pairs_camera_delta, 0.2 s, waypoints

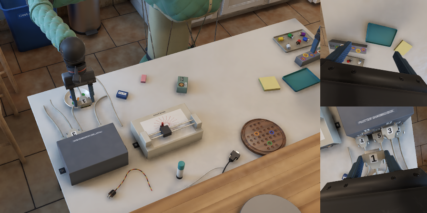R -284 -21 1500, 9 86 51, -92 27 -29, 54. L 696 -257 1706, -5 65 76, -89 32 -33, 110. Camera 1283, 5 -66 -75

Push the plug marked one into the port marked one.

R: position x=+11 y=+47 z=+24 rotation rx=-0.1 ry=-1.7 rz=-1.8 grip=-10 | L: position x=+0 y=+0 z=+0
